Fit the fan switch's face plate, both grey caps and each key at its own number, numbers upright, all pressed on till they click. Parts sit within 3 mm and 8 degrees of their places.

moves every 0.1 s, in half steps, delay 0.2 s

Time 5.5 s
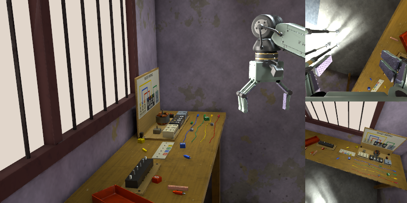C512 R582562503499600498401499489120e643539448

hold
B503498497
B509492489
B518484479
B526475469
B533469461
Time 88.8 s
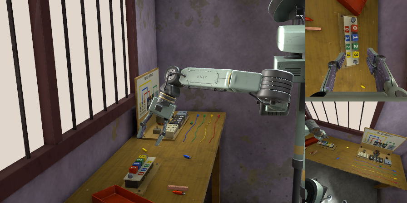C512 R494598559454588488414458529060e594546510

hold
hold
hold
hold
R501502498
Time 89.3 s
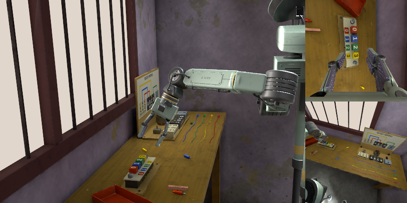C512 R494598559452587488415457529060e594546509

hold
hold
hold
hold
hold
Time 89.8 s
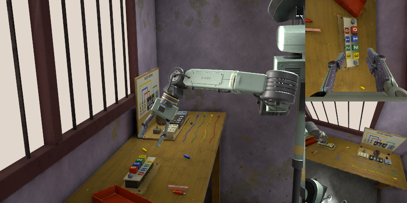C512 R494598558452587488415457529060e595546509

hold
hold
hold
hold
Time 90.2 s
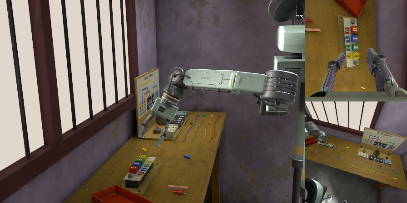C512 R494598558452587488415457529060e595546509

hold
hold
hold
hold
hold
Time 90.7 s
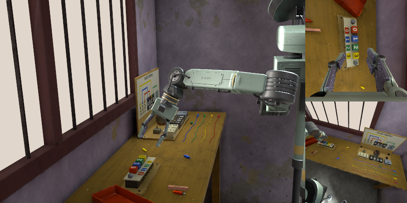C512 R494598558452587488415457529060e595546509

done
